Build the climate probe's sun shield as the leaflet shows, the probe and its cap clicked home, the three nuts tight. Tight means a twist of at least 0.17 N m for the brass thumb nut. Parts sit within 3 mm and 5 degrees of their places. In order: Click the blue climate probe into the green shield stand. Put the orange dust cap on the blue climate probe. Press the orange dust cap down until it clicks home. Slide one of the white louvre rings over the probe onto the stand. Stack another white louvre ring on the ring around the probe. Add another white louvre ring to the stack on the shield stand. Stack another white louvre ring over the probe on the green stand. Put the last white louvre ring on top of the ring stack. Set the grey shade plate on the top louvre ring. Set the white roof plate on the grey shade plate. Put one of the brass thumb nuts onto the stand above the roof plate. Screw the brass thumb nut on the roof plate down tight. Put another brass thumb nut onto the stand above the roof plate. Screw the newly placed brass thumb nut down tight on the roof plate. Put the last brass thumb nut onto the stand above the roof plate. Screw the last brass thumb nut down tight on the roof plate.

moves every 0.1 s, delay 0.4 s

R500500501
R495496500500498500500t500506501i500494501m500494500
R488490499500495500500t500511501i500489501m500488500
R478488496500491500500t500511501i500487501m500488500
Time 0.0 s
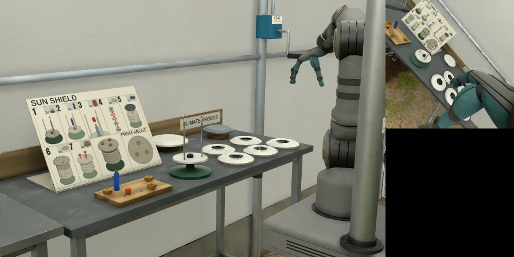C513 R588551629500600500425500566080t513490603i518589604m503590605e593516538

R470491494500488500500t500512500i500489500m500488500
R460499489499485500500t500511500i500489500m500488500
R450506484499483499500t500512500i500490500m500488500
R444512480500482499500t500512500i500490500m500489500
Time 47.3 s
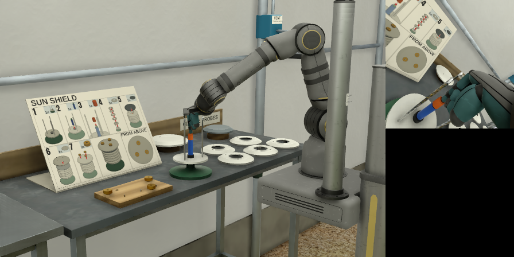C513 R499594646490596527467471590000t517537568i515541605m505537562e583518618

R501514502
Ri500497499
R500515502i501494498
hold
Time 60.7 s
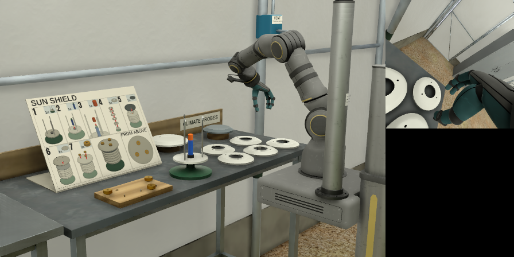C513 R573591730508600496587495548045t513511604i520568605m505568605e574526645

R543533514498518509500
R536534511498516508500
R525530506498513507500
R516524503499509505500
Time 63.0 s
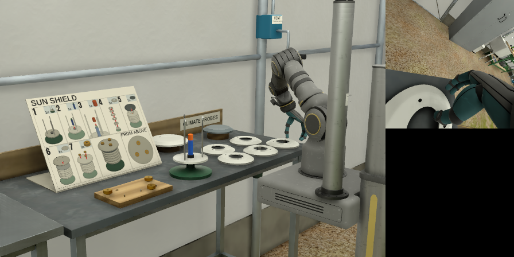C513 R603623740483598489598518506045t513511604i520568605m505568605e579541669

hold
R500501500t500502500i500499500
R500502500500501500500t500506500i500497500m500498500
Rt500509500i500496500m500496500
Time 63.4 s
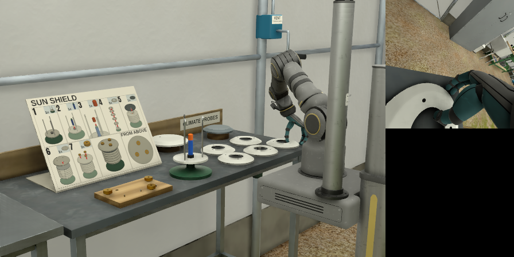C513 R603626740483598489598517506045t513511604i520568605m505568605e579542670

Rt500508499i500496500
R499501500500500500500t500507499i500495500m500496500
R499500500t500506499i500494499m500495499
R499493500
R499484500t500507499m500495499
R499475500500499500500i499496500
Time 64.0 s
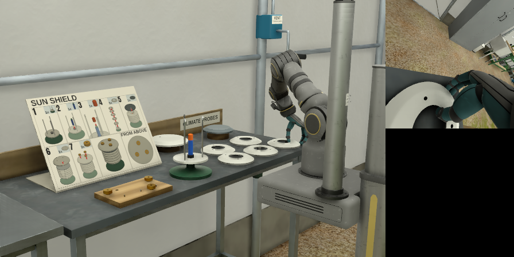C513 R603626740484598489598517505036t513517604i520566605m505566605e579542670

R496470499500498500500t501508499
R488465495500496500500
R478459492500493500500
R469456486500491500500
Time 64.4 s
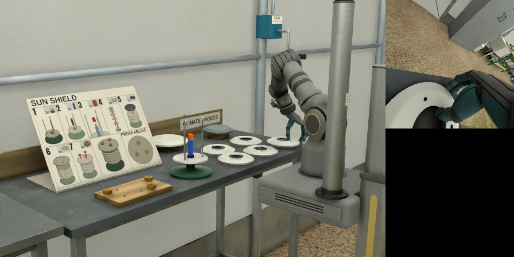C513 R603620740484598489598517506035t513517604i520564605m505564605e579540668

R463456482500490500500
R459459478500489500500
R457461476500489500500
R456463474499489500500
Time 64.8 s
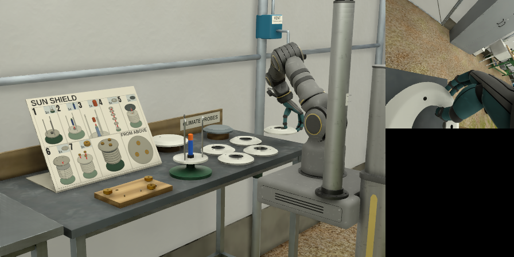C513 R596607737485598488598517513035t513517605i520564605m505564605e579534661

R456465472499489500500
R456468470499489500500
R456470468500489500500
R456472467500489500500
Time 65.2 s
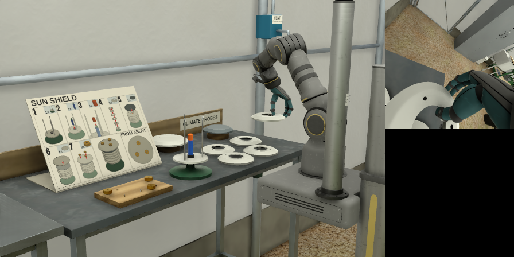C513 R579591727487598486594517528035t513517605i520564605m505564605e579526650

R455473466500488500500
R455475465499488500500
R455477463499488500500
R455480462499488500500
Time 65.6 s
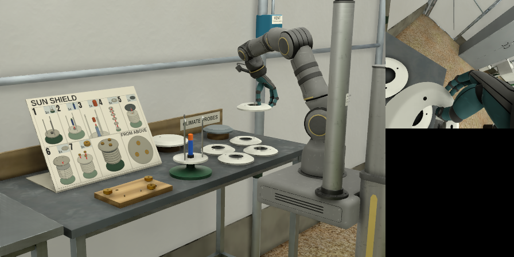C513 R565581717489598485590516540035t513517605i520564605m505564605e581521640

R455482461500488500500
R456483460500488500500
R456485459500488500500
R456488458499488500500
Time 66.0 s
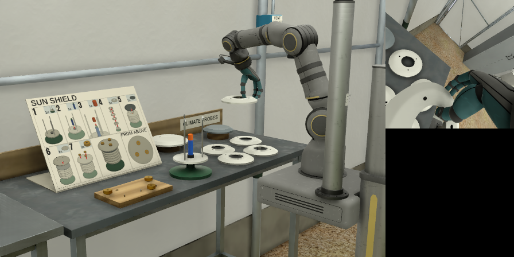C513 R548573703491598484583516553035t513517605i520564605m505564605e582519634

R456490458499487500500
R456493457499487500500
R457496456500487501500
R458501455500487501500
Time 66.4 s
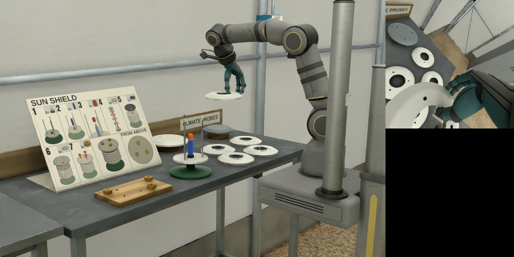C513 R530567686495598483573516567035t513517605i520564605m505564605e581519631

R460506456500487500500
R465513462499488500500
R472518470499489500500
R482521480499491501500t499507498
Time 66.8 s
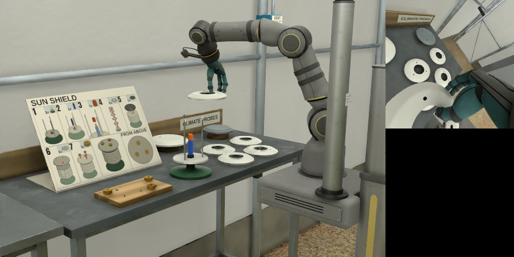C513 R515566669497598482560516578035t513517605i520564605m505564605e576521628

R490519488500493501500
R495513494
hold
hold
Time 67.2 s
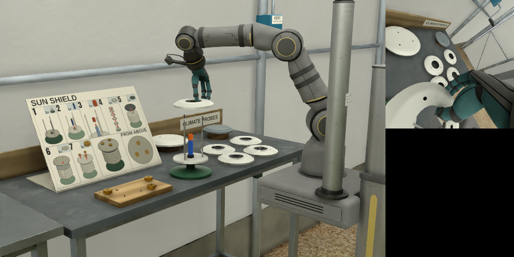C513 R505572658500598482549516585035t513517604i520564605m505564605e571523625

hold
hold
hold
R501499502t501508499i500496499
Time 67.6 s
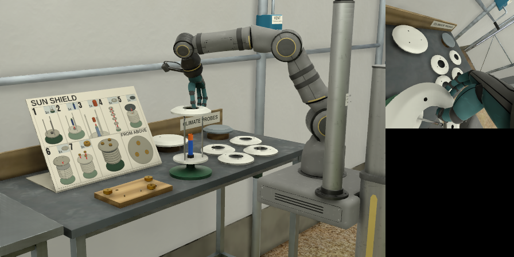C513 R504575657500598482547516587035t512517604i520564605m505564605e571523625

R502499502
hold
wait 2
R499502501499501498500
R498504500499501497500
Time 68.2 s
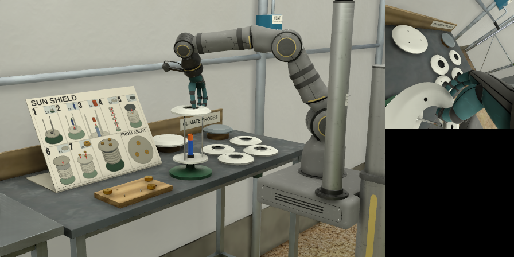C513 R504575657500598482547516587034t512517604i520564605m505564605e571523625

R498506500
R499506500
R501506500
R501505501
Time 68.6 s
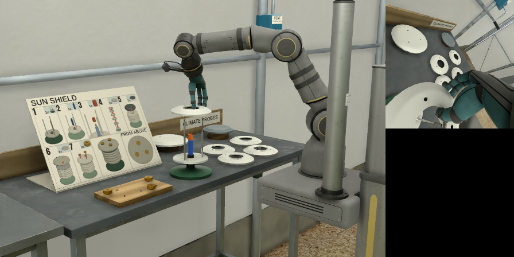C513 R504575657502598481549516586034t512517604i520564605m505564605e569524625

hold
R500501502
R500500501
R501500500
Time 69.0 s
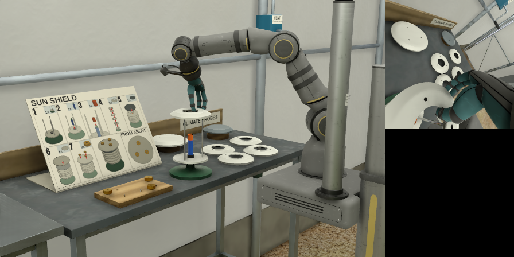C513 R504578657502598481549515586034t512517604i520564605m505564605e569524625

Rt502508499
R502500501
R501501502
R500501502
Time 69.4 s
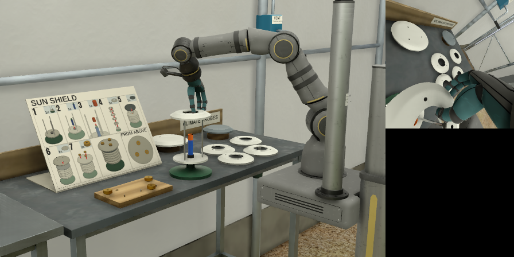C513 R504578657503598481549515586034t512517604i520564605m505564605e569524625

hold
R500500501
hold
hold
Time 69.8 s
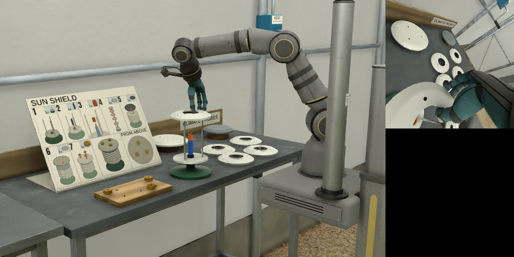C513 R504579657503598481549515586035t513516604i520564605m505564605e569524625

R500510501
R500521501
R501532501
R501536501
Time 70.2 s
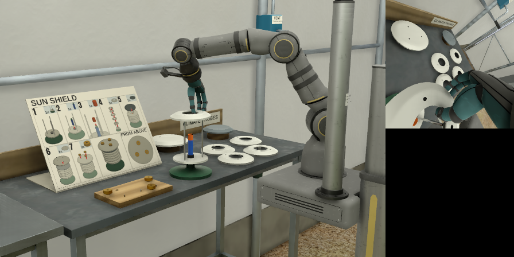C513 R504579657503598481549515586035t513517604i520564605m505564605e569524625

R501539501
R501540501500500501500
R501540501
R501538501
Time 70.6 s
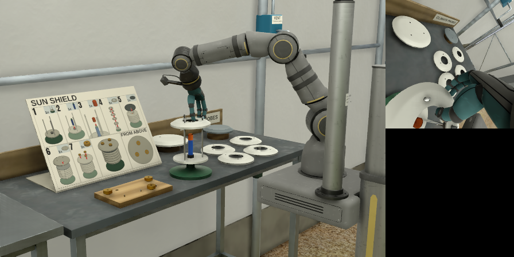C513 R504589657503598481549515586035t513517604i520564605m505564605e568525625

R501531501
R501523501
R501517501
R500513501t500506499i500498500m500497499
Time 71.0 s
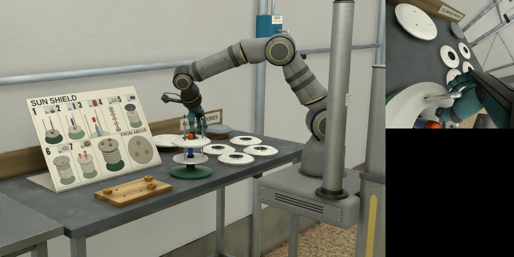C513 R504603657502598481548515586035t513516604i520564605m505564605e565527625

R501507501t500502500i500499500m500499500
R501503501t500499500i500501500m500501500
Rt500499500i500501500m500501500
Rt500498500i500502500m500502500
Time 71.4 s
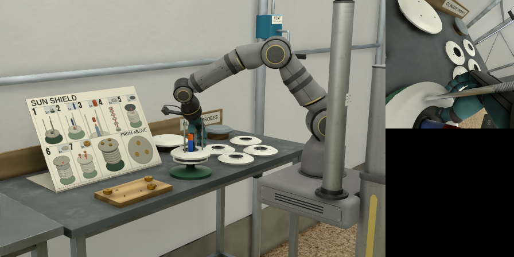C513 R504611657502598481548515586035t513516604i520564605m505564605e562528625

Ri500502500m500502500
Ri500501500
Rt500498500
hold
hold
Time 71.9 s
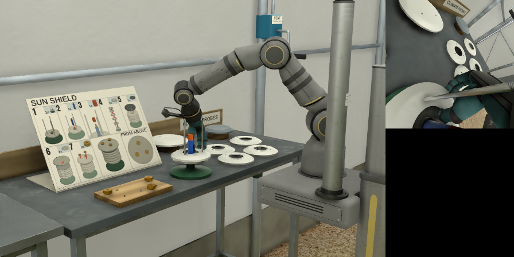C513 R504612657502598481548516586041t513513604i520566605m506567605e562529625

R500490501
R500480502
R500468502
R501460501
R501449501
R501440501
R500435501
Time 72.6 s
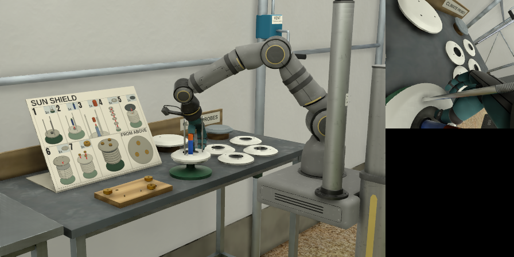C513 R504608657502598481548516586041t513512604i520566605m506567605e564527625

R501437503499499500500t500498500i500502500m500501500
R502448511
R504462523499498500500m500501500
R508477538499497500500
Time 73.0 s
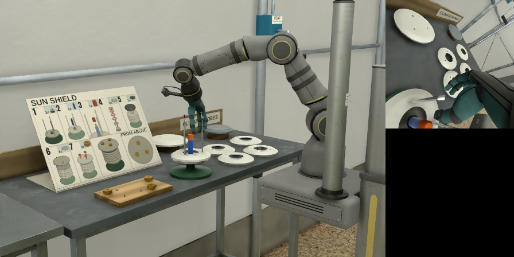C513 R504586657502598481548516586042t513512604i520566605m506567605e569524625

R512488551499496501500
R516498560499496501500
R519504563499496501500
R521509563499496501500
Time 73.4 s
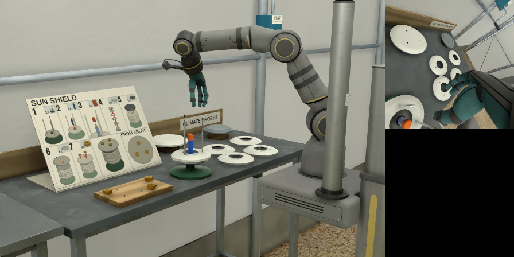C513 R505570664502598480546517587045t513511604i520568605m506568605e570524627

R523512563499496501500
R524514561499495501500
R526517560499495500500
R527519558500495500500
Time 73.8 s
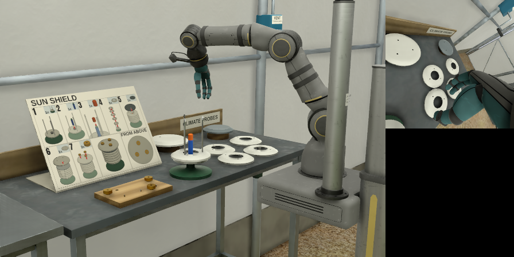C513 R512570686502598478542519589045t513510604i520568605m506568605e571524633

R528521557500495501500
R529522556500495501500
R531524555501495500500
R531526553501495500500
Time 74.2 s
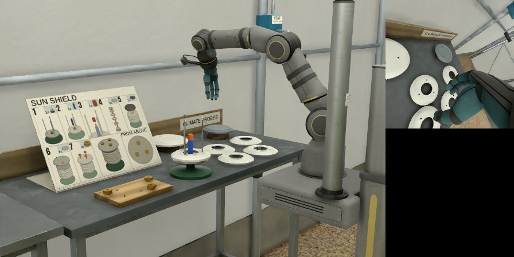C513 R521576708503597477536520591045t513510604i520568605m506568605e570527641

R532528551501495500500
R533530549501495500500
R534531548502495500500
R534533546502495501500
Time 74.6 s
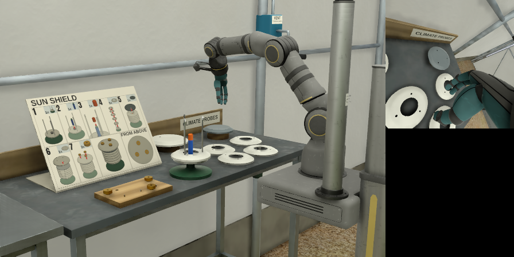C513 R530584726504597477531521593045t513510604i520568605m506568605e570531650

R534535543502495501500
R532538539502495500500
R529539533502495500500
R522535524501495500500
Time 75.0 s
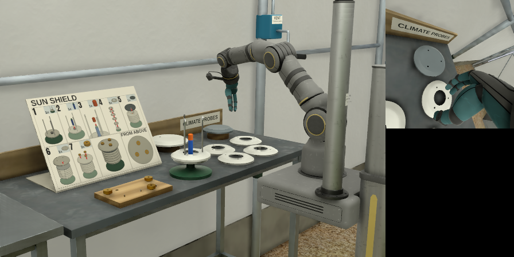C513 R542595744505597478525520595045t513510604i520568605m506568605e572537660

R514527514
R506516506501498500500
hold
hold
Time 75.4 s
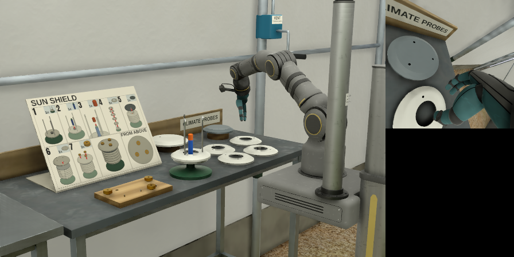C513 R553609758506598480519518597045t513510604i520568605m506568605e575544669

hold
hold
hold
hold
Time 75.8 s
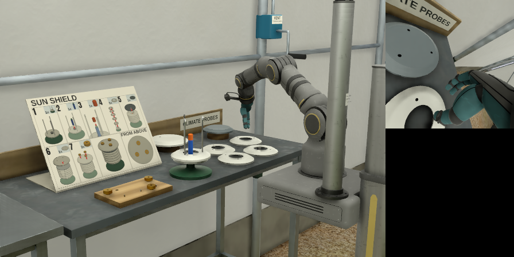C513 R556615760507598481516518597045t513510604i520568605m506568605e575546671

R499499499
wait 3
R501509502
R502517504
R502522504
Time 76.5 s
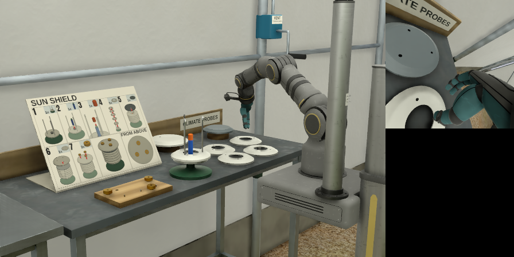C513 R556615760507598481516517597045t513510604i520568605m506568605e575546670

R501521503
R501519501
R501517500
R501510500
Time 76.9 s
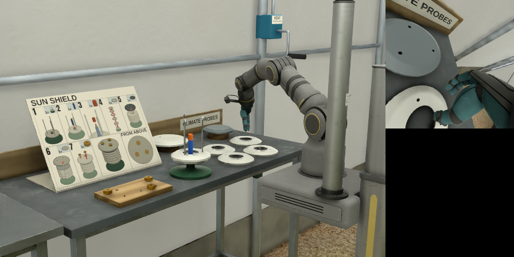C513 R556619761507598481516518597045t513510604i520568605m506568605e575548672

R500504500
hold
R500500500
hold
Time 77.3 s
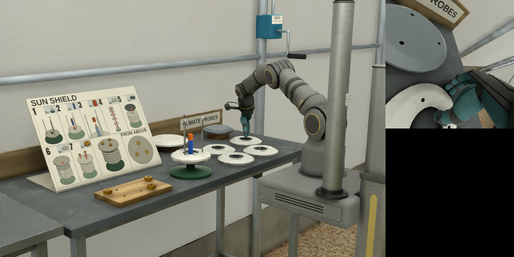C513 R556626761507598481516517597045t513510604i520568605m506568605e574550673

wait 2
R500501500t500503500i500499500m500499500
Rt500507500i499497500m500497500
Rt500509499i499496500m500496499
R500501500t500508499i499495500m500496499
R500501500t500507499i500495500m500496500
R500500500i500495500m500496500
R500493500
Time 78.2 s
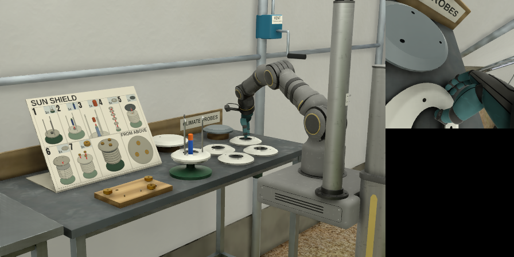C513 R556626761507598481516517597037t513516604i520566605m506565605e574551673

R500484500t501507499m500495499
R499474499i500496499
R498469497500501500500
R494462491
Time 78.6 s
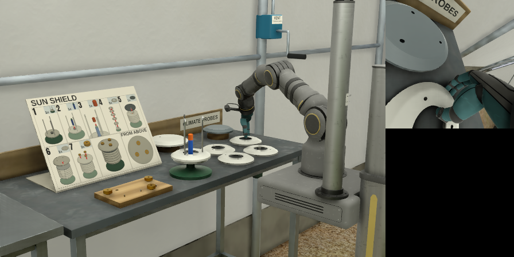C513 R556626761507598481516517597035t513517604i520564605m506564605e574550673

R489456484500502500500
R484452475500502500500
R481451469500503500500
R478453465500503500500
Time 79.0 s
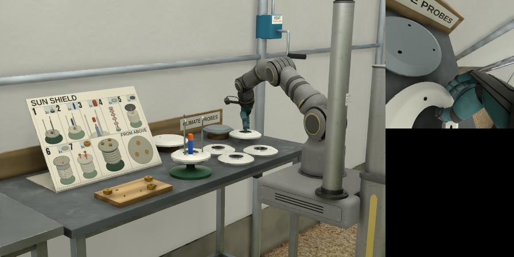C513 R555615760507598481517517597035t513516604i520564605m506564605e575546671

R477456462500503500500
R476459459499503500500
R476461457499503500500
R475464454499503500500
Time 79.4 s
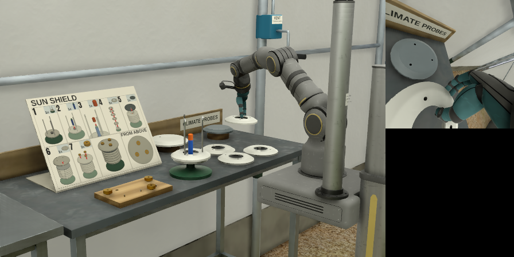C513 R548596748506598482520517596035t513516604i520564605m506564605e574536661

R475467453500503500500
R474470451500503500500
R475472451500504500500
R474475449499504500500
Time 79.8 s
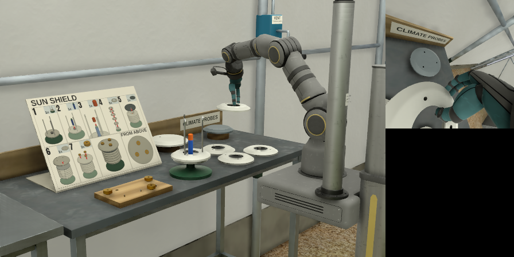C513 R540583734505598482524517596035t513516604i520564605m506564605e574528650

R474477448499504500500
R474481447499504500500
R474483446500505500500
R474487445500505500500
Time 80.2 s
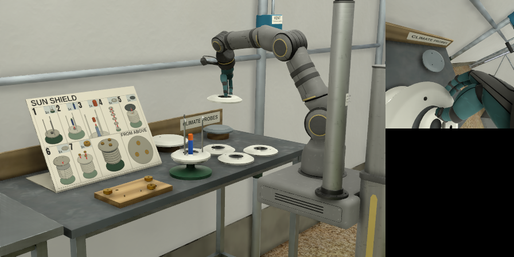C513 R529572713504598482529516594035t513516604i520564605m506564605e576523640

R474489445500505500500
R474493444499505500500
R475497444499506500500
R476502444499506500500
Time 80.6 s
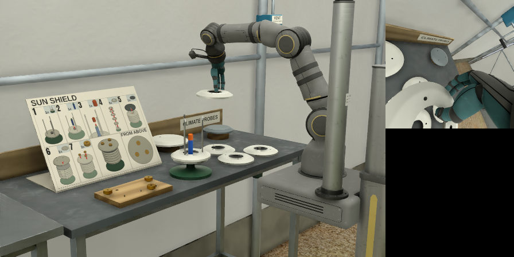C513 R521566696503598482533516593035t513516604i520564605m506564605e577521633

R477508445500506500500
R479514452500506500500
R483519460500506500500
R489521473499505500500
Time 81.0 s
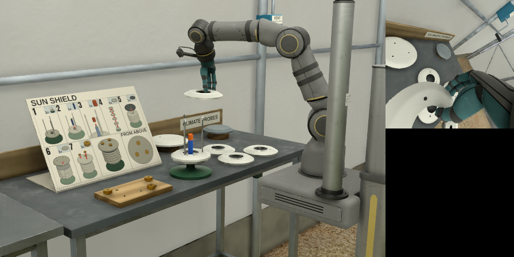C513 R511565672501598482541516590035t513516604i520564605m506564605e575521629

R494520484499503500500
R497512493
hold
hold
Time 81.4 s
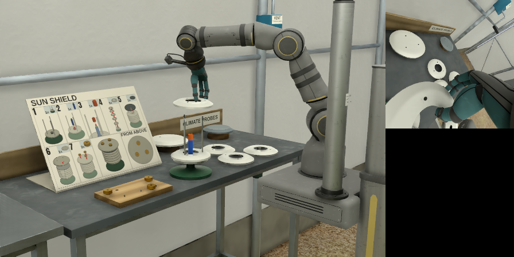C513 R505572658500598482547516587035t513516604i520564605m506564605e572523625

R501500501
hold
hold
hold
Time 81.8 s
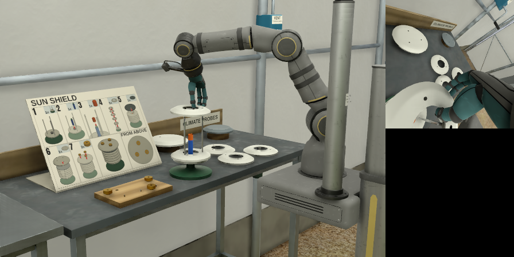C513 R504575657500598482547516587035t513516604i520564605m506564605e571523625

hold
R501499502
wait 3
R500501501499500498500
R499503501498499497500
R499506501498499497500
R499507501
R500506501
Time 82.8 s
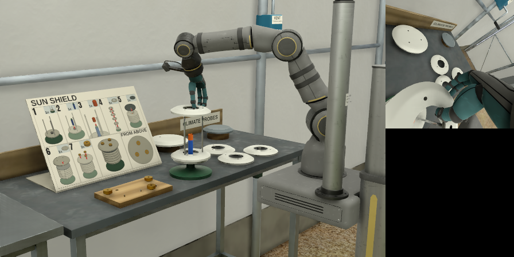C513 R504575657500598482547516587035t513516604i520564605m506564605e571523625

R501505501
R500503501
hold
R500500500
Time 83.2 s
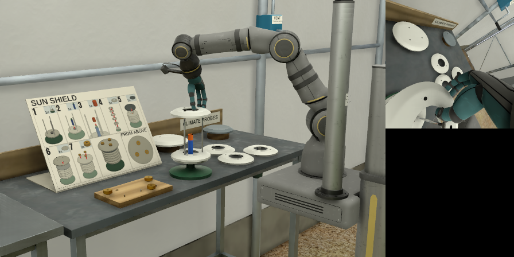C513 R504577657503598480547516587035t513516604i520564605m506564605e569524625

hold
R502500500
R502500502
R501501502
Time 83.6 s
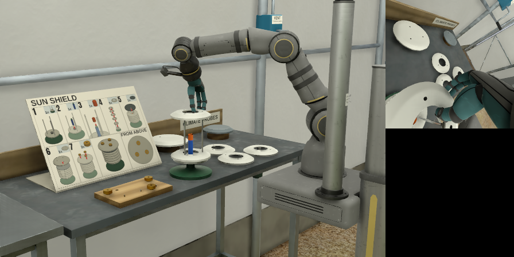C513 R504578657503598480547516587035t513516604i520564605m506564605e569524625

hold
hold
hold
R500509501
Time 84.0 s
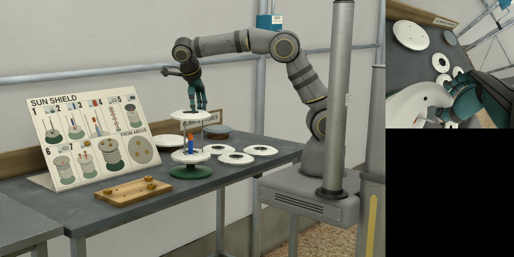C513 R504578657503598480547516587035t513516604i520564605m506563605e569524625

R500518501
R500528501499500499500
R501532501
R501535501
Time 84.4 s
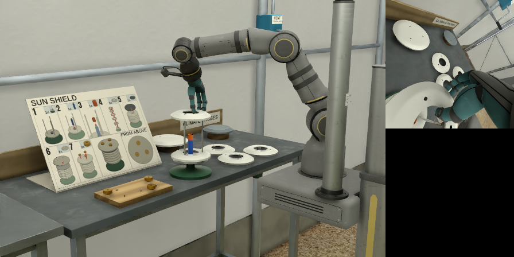C513 R504579657503598480547516587035t513516604i520564605m506563605e569524625

R501536501
R500535501500500499500
R500532501
R500526501
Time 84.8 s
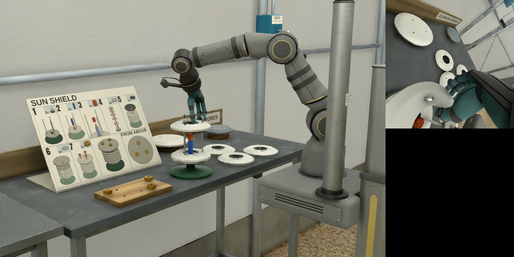C513 R504592657504598479547516587035t513516604i520564605m506563605e567525626

R501519501
R501513501t499508499
R501510501t499506499i500497500m500497499
R501506501t500502500i500499500m500499500
